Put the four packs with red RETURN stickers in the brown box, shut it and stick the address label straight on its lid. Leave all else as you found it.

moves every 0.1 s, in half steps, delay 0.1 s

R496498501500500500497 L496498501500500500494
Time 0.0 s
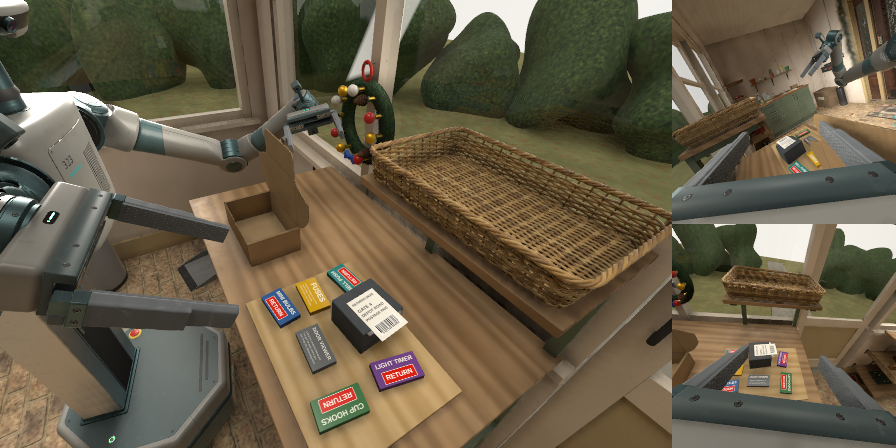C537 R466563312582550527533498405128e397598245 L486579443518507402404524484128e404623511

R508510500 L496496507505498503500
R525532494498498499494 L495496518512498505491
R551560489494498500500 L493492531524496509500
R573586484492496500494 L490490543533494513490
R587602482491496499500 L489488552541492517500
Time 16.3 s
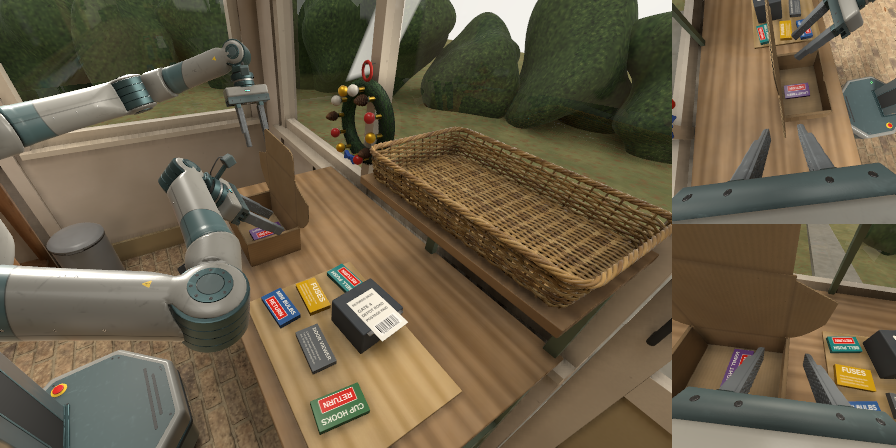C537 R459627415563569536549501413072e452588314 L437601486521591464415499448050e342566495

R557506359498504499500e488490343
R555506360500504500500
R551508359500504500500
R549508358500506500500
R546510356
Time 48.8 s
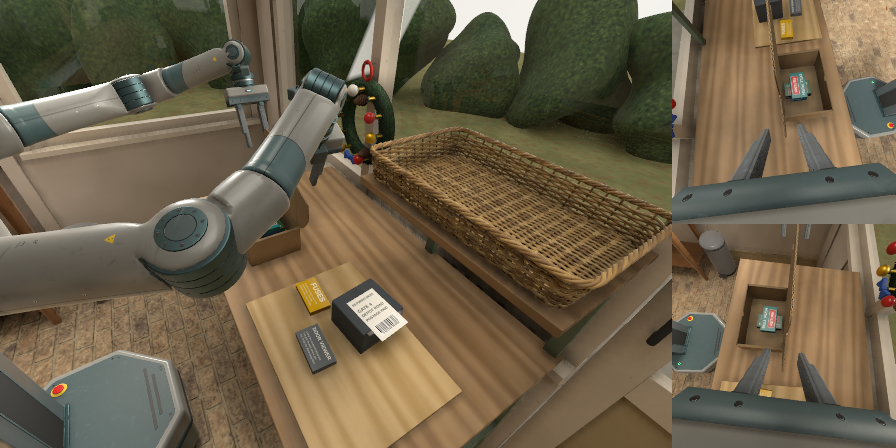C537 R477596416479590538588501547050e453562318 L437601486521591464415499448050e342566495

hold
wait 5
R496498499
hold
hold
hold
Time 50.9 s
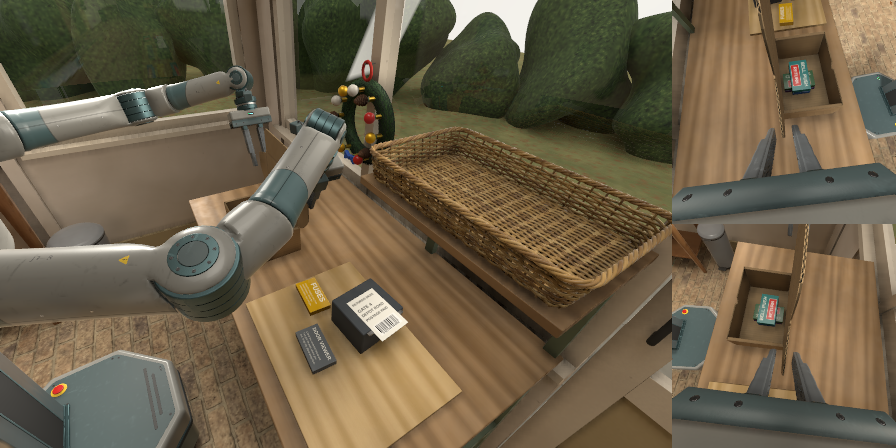C537 R477613416479591537587500549030e453571317 L437618486522591464415500448030e340576497

R498498499500500500470 L498498499500500500470
hold
hold
hold
hold
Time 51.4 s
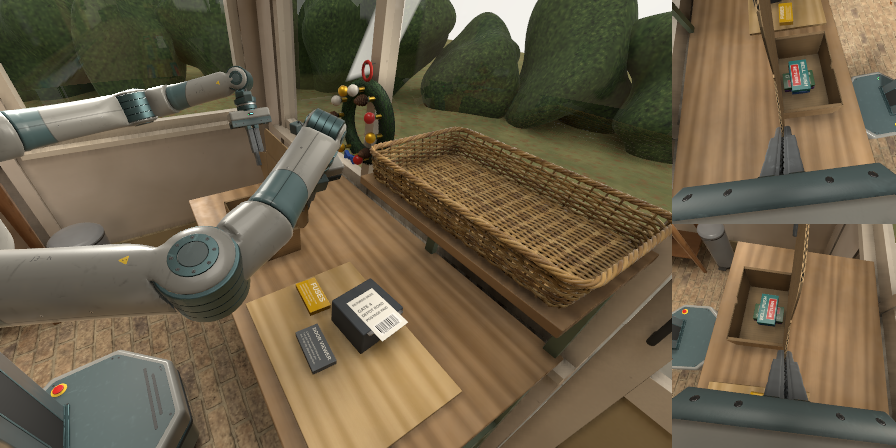C537 R477613416479591537587500549002e453571317 L437618486522591464415500448002e340577497

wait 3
L499496496
hold
hold
R493498498500510500500 L493496492499490498500
R490498495500520500500 L490496488499480498500
R484498495500534500500 L484496482499466498500
R481500493500544500500 L479496479499458498500
R477500494500550500500 L478496475500452500500
R475500495500552500500 L479496473498450501500
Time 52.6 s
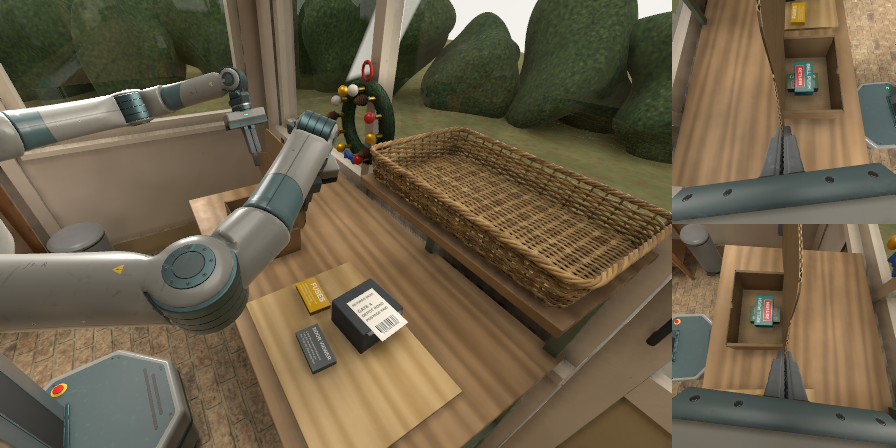C537 R476613415485591540594500535002e454572312 L435618484527591468423500436002e334578501

R476500497498552501500 L481496472498448501500
R477498499498552501500 L482498470498448501500
R475498501498552501500 L482498470499446498500
R475498501498552501500 L484498469499448498500
R476498503500552500500 L486496469500448500500
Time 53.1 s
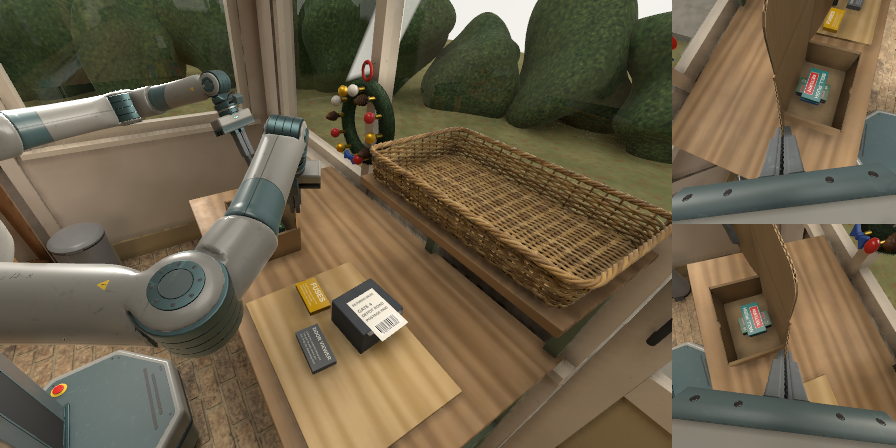C537 R472613414500590543600500501002e454571305 L431618480537591479450500413002e325580505

R476500503500554500500e500484506 L490496467500448500500
R476500505500554500500 L492496467500448500500
R477500507498552501500 L494498466500448500500
R478498509498552501500 L496498468500448500500
R478498511498552501500 L498498467500448500500
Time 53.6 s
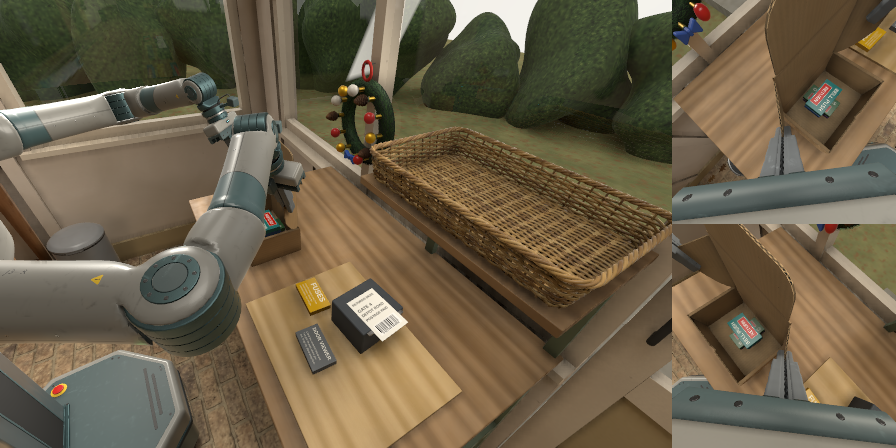C537 R468613415515590540594500465002e454568305 L429618474542590494484501401002e323579506

R478498511500552500500 L501496468500448500500
R481500512500552500500 L503496468500448500500
R481500512500552500500 L505496467500448500500
R481500514500552500500 L505496467500448500500
R484500515500552500500 L507496469500448500500
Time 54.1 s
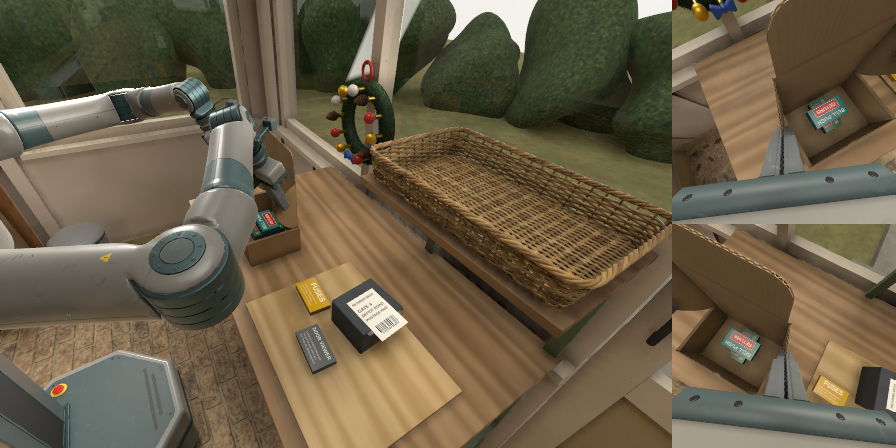C537 R465613417528591532576500435002e454566312 L430618469542591508519500402002e330578503

R484500517500552500500 L510498470500448500500
R484502515503550497500 L510500470503450495500
R481504512506546492500 L506504473505454490500
R478510503511534482500 L499510475511468480500
R474514496517520474500 L490516480515480473500
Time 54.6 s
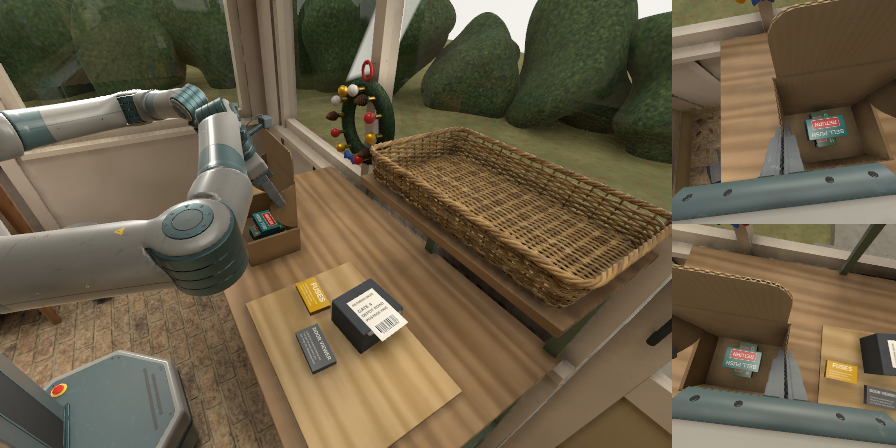C537 R462613420538590522549500413002e453564323 L431618463538590523552500414002e340577497

R471520488519510467500e503522491 L482522482519492467500
R471522486521504464500e504526486 L479524486521498464500
R472524483521500464500e501530491 L479528487522500464500
R473526485520498463500e503534491 L482528489522502464500
R476526484518494463500 L483528493523506466500
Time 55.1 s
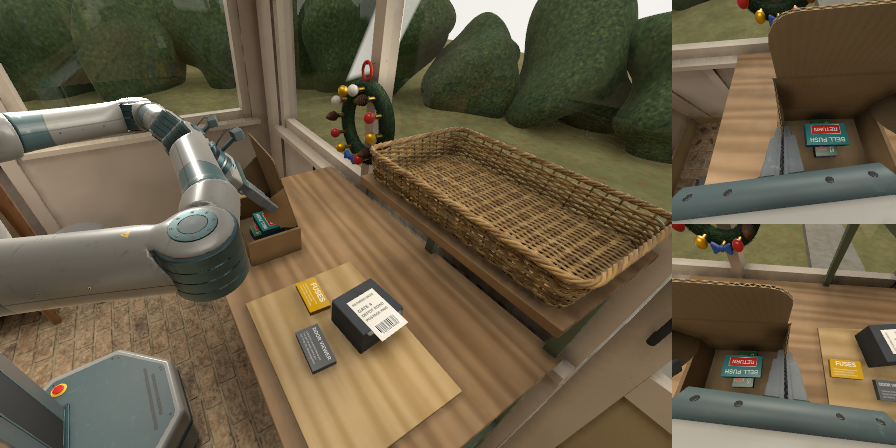C537 R457617418558577528541503409002e453568322 L429623460553576536559497419002e337584498

R478526484515490466500 L482526495522512470500
R482522482510484470500 L483520499523516478500e463528515
R487518485505482475500 L484516501521518485500e462516518
R490512488501486483500 L488508502514514492500
hold
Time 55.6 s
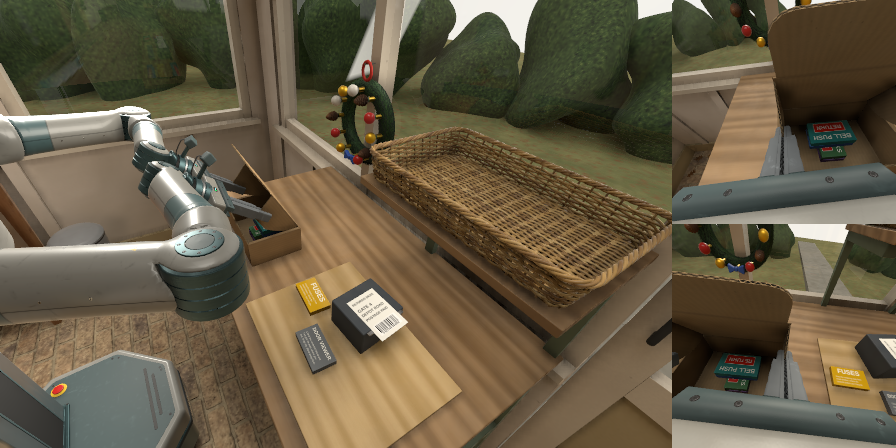C537 R454621415571559540548502412002e453574319 L426628460570558542552499415002e331591501

hold
hold
hold
R498498499500500500500
hold
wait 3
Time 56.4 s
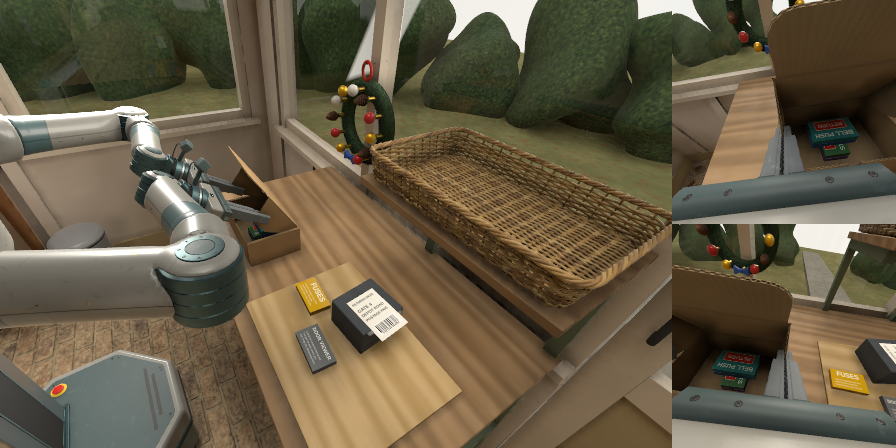C537 R453622414572556542551500414002e453574318 L425629460572556541549501413002e328592502

hold
hold
hold
R498498499500500500516
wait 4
R489484493499498498500
